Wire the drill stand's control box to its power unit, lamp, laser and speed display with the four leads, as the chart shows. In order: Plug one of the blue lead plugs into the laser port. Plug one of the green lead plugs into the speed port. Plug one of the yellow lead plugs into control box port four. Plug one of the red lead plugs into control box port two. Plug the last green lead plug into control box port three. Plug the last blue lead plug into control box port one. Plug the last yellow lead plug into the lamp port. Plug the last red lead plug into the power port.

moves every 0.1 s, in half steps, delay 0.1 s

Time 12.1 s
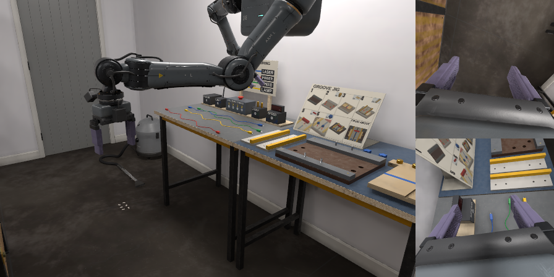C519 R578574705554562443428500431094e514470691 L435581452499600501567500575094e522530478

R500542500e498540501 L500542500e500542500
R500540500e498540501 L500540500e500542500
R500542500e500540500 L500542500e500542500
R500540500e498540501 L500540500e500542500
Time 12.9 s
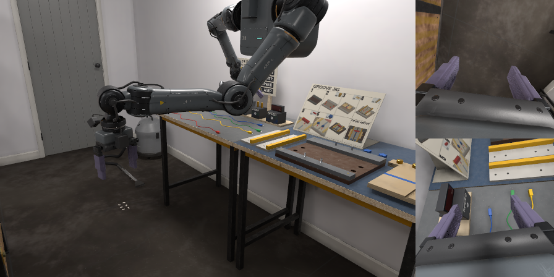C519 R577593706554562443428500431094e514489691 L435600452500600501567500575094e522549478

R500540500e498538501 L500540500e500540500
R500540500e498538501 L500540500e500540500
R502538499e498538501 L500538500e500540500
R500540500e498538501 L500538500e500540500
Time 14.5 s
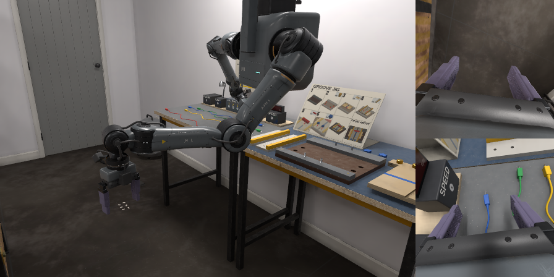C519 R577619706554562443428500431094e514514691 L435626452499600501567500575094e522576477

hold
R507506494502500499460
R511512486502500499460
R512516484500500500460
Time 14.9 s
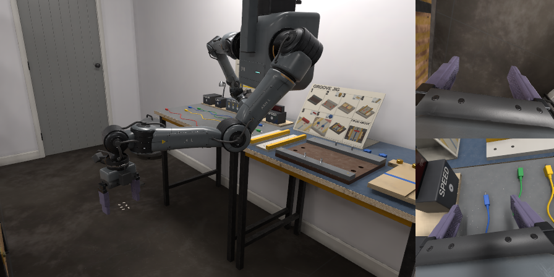C519 R579620704554563444428500431094e514515691 L435626452499600501567500575094e522576477

R511516486
R511516488500500500460
R511516488500500500461
R511518488
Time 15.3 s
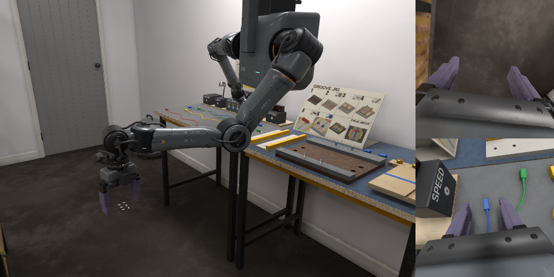C519 R581624701554562444428500431054e515517692 L435626452499600501567500575094e522576477

R509518489
R508518491
R508520491
R508520491
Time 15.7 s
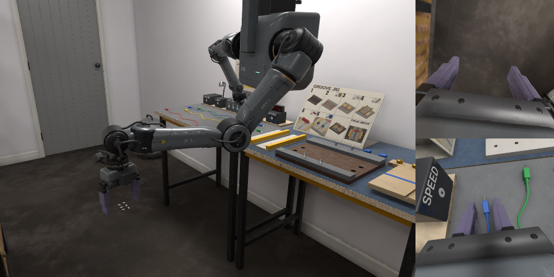C519 R583628699554562444428500431028e517521692 L435626452499600501567500575094e522576477

R507518494
R503510497
hold
hold
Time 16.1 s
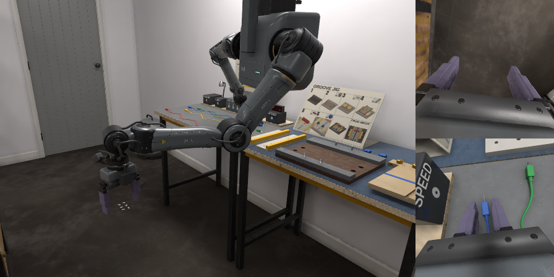C519 R584630698554562444428500431028e518522692 L435626452499600501567500575094e522576477

hold
hold
R500500500500500500472
hold
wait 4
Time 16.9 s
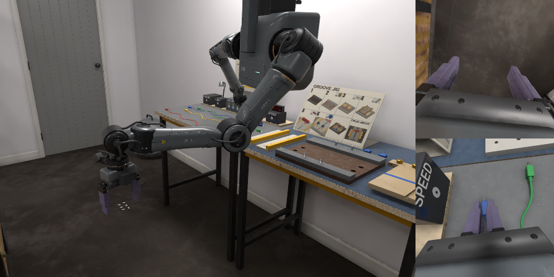C519 R584630698554562444428500431012e517522692 L435626452499600501567500575094e522576477

R501490498502498499500
R507472494502492499500
R515462487501482502500
R525460480502472499500
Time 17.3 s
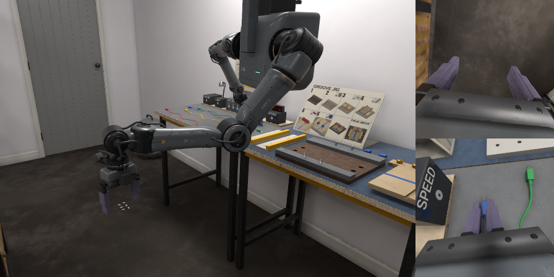C519 R585626697557563447431501428012e514516691 L435626452499600501567500575094e522576477

R527462473502466499500
R519466471502464499500
R505474482501466498500
R495482497501466498500
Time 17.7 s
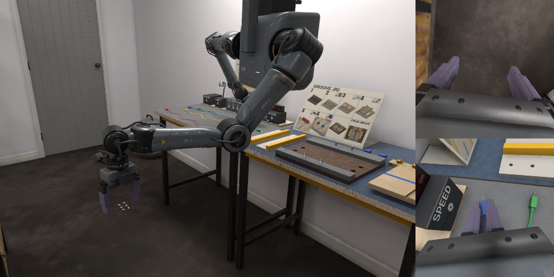C519 R590618692568564464452502413012e510506690 L435626452499600500567500575094e522576477

R486490510502464499500
R481494520502464499500
R478496530502464499500
R475498537502464499500
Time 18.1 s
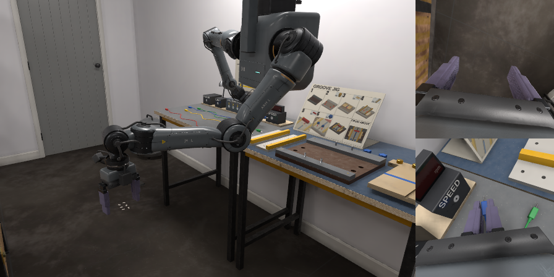C519 R587616695575564485477504403012e507501689 L435626452499600500567500575094e522576477

R471502542504466499500
R470504547504466499500
R471504550502464499500
R472504552502464499500
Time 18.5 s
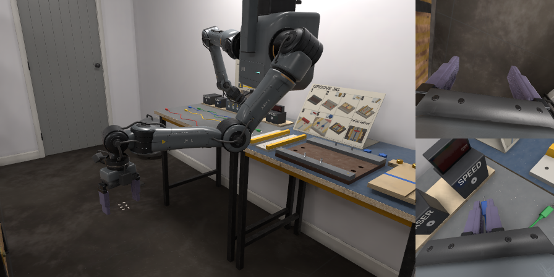C519 R580617705577564506504506400012e506500688 L435626452499600500567500575094e522576477

R474506554502464499500
R476508553502464499500
R478508552504466501500
R482508551504466501500
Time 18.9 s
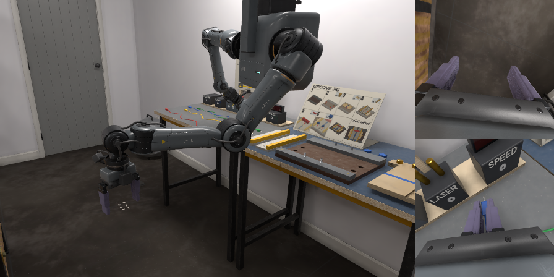C519 R574618716572563528531507405012e506502689 L435626452499600501567500575094e522576477

R487508548502464499500
R494508543502464499500
R503508537502470501500
R509506531502480501500
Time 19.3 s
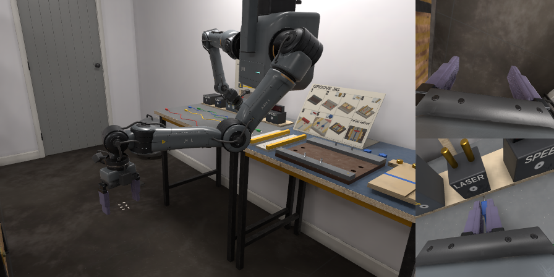C519 R572620726563562547554508416012e507505689 L435626452499600501567500575094e522576477

R508504521502490499500
R505502509500496500500
hold
hold
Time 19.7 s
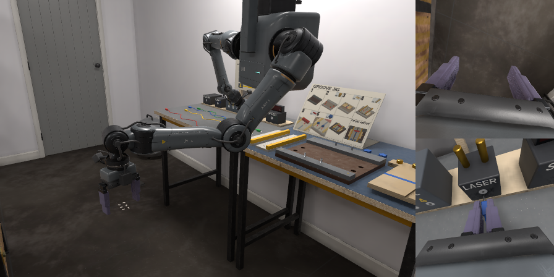C519 R574621730559562552560509421012e507506689 L435626452499600501567500575094e522576477

hold
R505500503
R511500507
R516500510
R516498512
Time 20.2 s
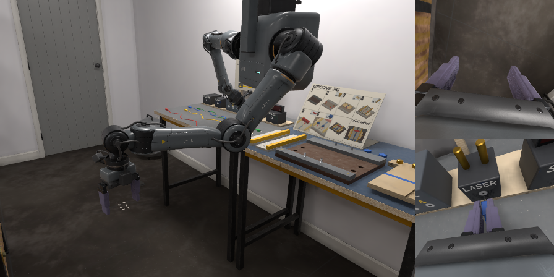C519 R575621731559562552560509421012e508507690 L435626452499600501567500575094e522576477

R514498512
R519496513
R521496515499500498500
R523494514
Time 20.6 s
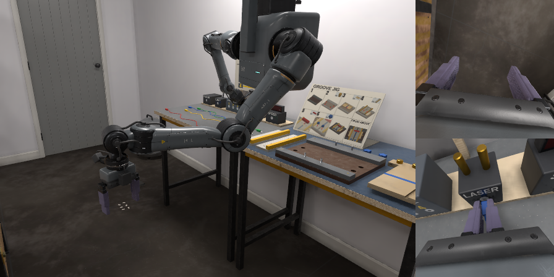C519 R577621733558563551560509421012e508507690 L435626451499600501567500575094e522576477

R520494513
hold
R505496503
R499500498
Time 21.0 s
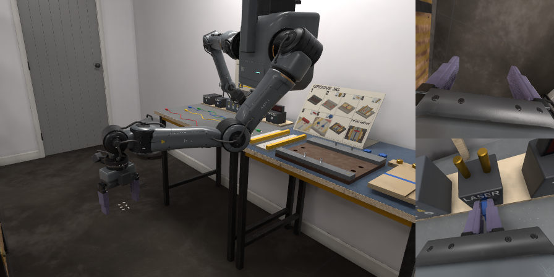C519 R578620734558563551560509421012e508507690 L435626451499600500567500575094e522576477

R497500497
hold
hold
R499500496500500500516
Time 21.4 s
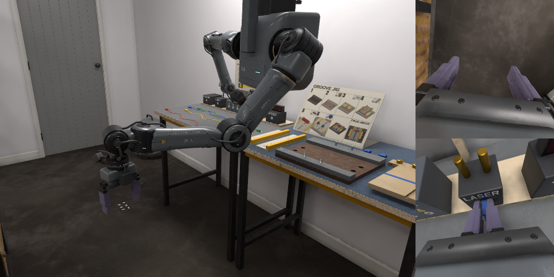C519 R578621734559562552560509421012e508507690 L435626452499600501567500575094e522576478

hold
hold
hold
hold
hold
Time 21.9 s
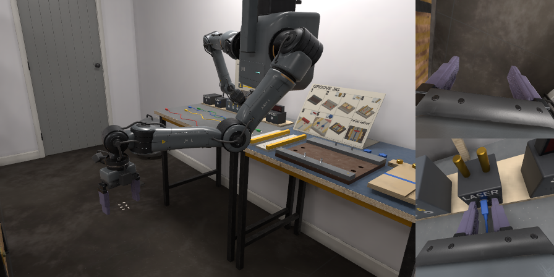C519 R578621733559562552561509421028e508507690 L435626451499600501567500575094e522576477

R494494495500502500500
R487484485500506500500
R482478476500514500500
R483480470498526501500
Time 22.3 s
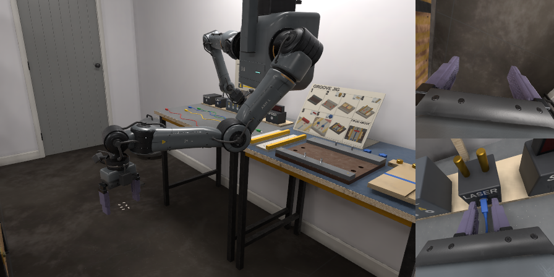C519 R576618731561562550558509419028e507504689 L435626452499600501567500575094e522576477

R485484465498534501500
R487488462498538501500
R488490460498540501500
R490492459498538501500
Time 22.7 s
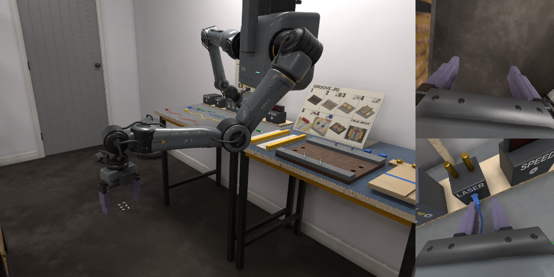C519 R573615723571563532535508407028e505499688 L435626452499600501567500575094e522576477

R493494456498538501500
R494498452496538501500
R496500451496538501500
R496500451498538501500
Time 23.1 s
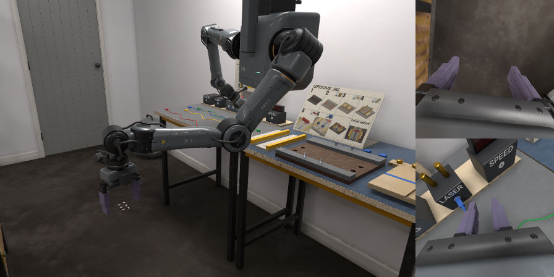C519 R571614713576564509507506400028e505497688 L435626452499600501567500575094e522576477

R496502451498538501500
R498504451498538501500
R499506448496538501500
R499506448496538501500
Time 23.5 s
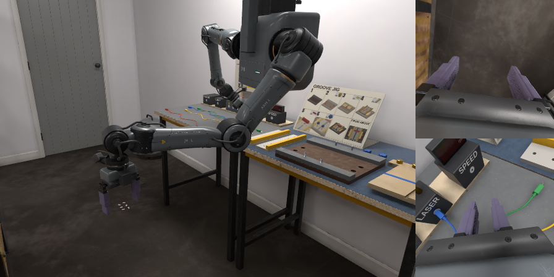C519 R571614702575565486478505403028e506497688 L435626452499600501567500575094e522576477

R500508450498538501500
R500510452498538501500
R501508454498538501500
R501508456499538502500
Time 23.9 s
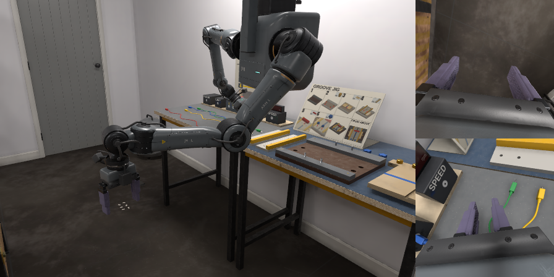C519 R571616691567564464450503413028e508499689 L435626452499600501567500575094e522576477

R500508458499538502500
R501508460496538501500
R502508464496536501500
R501508468499536502500
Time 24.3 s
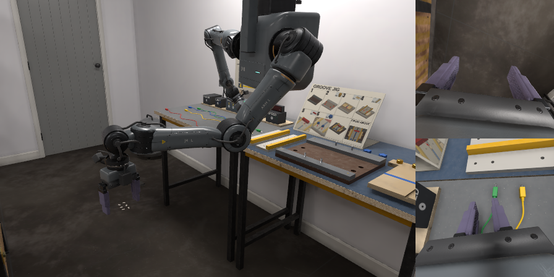C519 R571618682554564445428501431028e511501690 L435626452499600501567500575094e522576477

R499506477499526502500
R501502489498512501500
R499500498
hold
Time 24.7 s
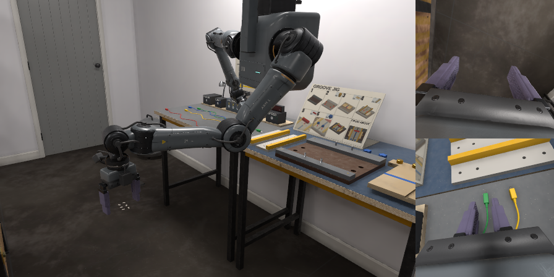C519 R571619678544564437418500443028e512503691 L435626452499600501567500575094e522576477

hold
R511512486502502499500
R519526471502504499500
R523536466500504500500
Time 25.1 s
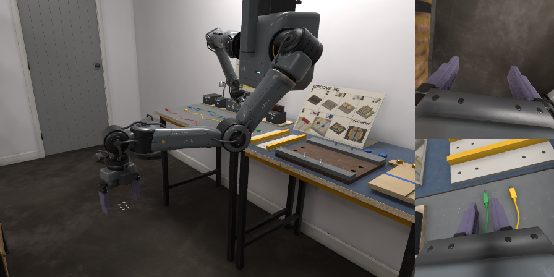C519 R572621676543564437417501444028e512506691 L435626452499600501567500575094e522576477

R522542468
R516538476
R509528487
R503514495
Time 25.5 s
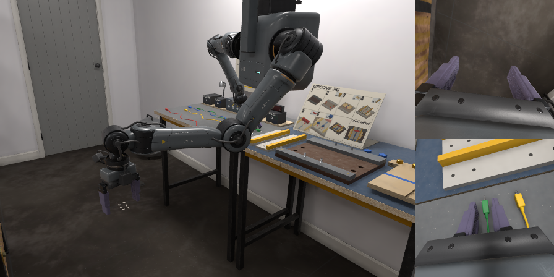C519 R576629670542564436417500445028e514514691 L435626452499600501567500575094e522576477

hold
R500500500
hold
R500500500500502500472
hold
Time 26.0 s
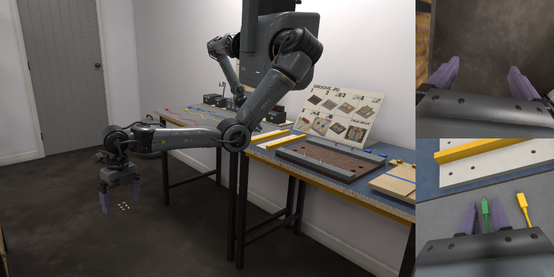C519 R577630669542564436416500445028e514515691 L435626452499600501567500575094e522576477

hold
hold
hold
hold
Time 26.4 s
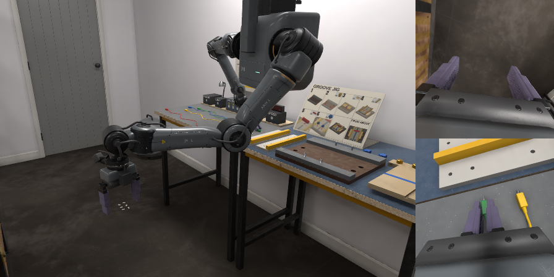C519 R577630669542564436416500446012e514515691 L435626452499600501567500575094e522576477

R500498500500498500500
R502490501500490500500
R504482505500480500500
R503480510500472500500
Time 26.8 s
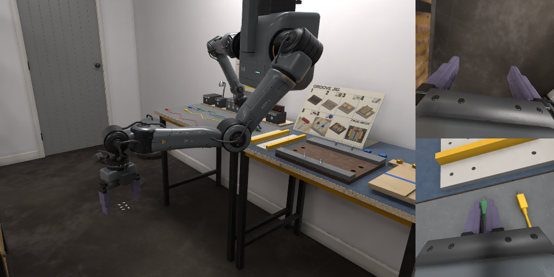C519 R577629670545564438419500441012e513512691 L435626452499600501567500575094e522576477

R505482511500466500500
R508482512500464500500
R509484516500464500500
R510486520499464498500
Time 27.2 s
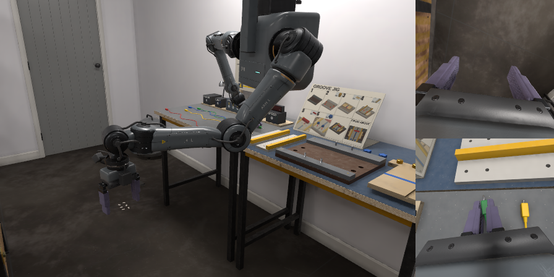C519 R578625672559565452436500423013e512506691 L435626452499600500567500575094e522576477

R511486522499464498500
R511488522500462500500
R511490524500464500500
R512492526500464500500
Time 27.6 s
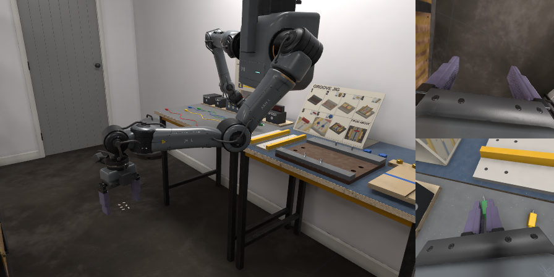C519 R581622677570565470461500408012e511503690 L435626452499600501567500575094e522576477

R514492527502464499500
R514494527502464499500
R515494529500464500500
R515494529499464498500
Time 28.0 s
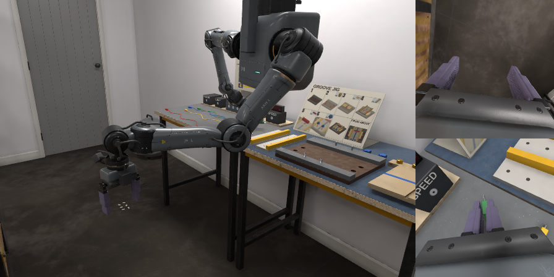C519 R584620683576565490487500401012e510503690 L435626452499600501567500575094e522576477

R515496529500464500500
R517498528500464500500
R517498528502466499500
R517500528500466500500
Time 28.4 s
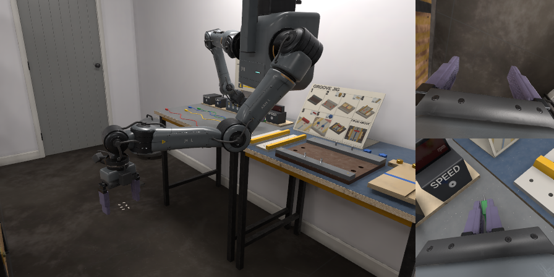C519 R587620690576564511515500401012e510505690 L435626452499600501567500575094e522576477

R516500526500464500500
R516500526500464500500
R516500525500464500500
R517502522500464500500
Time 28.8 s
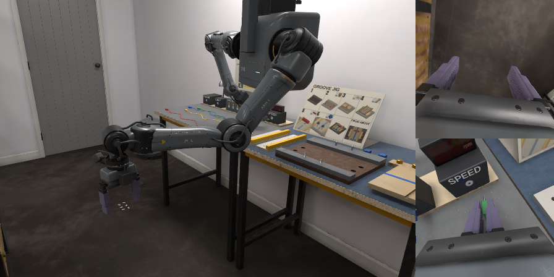C519 R591620696570564531540500409012e511509691 L435626452499600501567500575094e522576477

R517502522502466499500
R518504520502476499500
R518504518500486500500
R510502512
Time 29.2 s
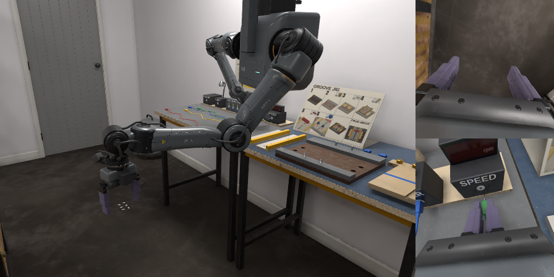C519 R595620700562564546559500419012e512513691 L435626452499600501567500575094e522576477

R504500505500498500500
hold
hold
R503498503
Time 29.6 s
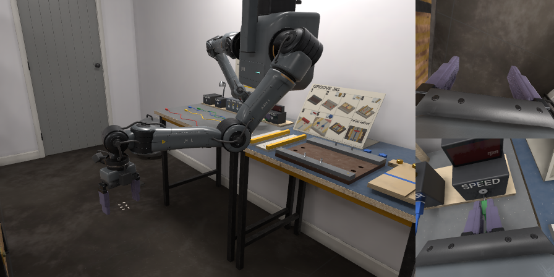C519 R595621701561564547561500421012e513514691 L435626452499600501567500575094e522576477

R509498508
R514500511
R516500510499500502500
R514498511
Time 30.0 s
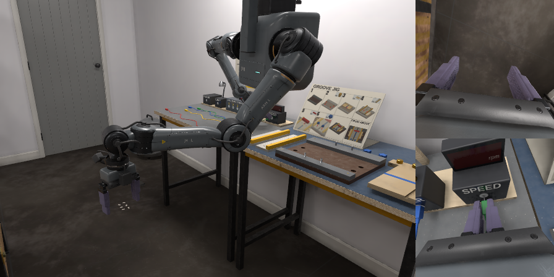C519 R598621703560565547561500421012e513514691 L435626452499600501567500575094e522576477

R517496514
R522496516
R522494516501500498500
R521494515
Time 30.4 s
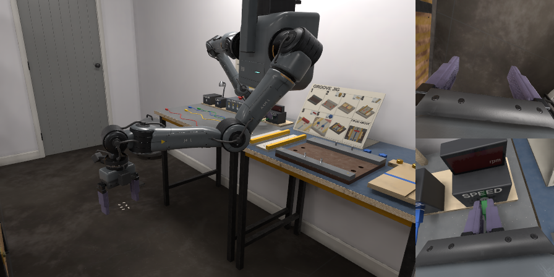C519 R599620704560566546560500420012e513513691 L434625451499600500567500575094e522576477

hold
R508498506
R498500499
hold
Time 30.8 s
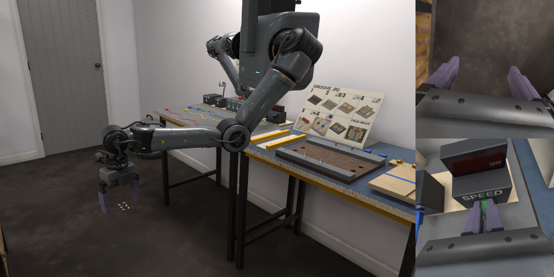C519 R600620705560565546561500420012e513514691 L435626452499600501567500575094e522576477

hold
hold
R498500499500500500516
hold
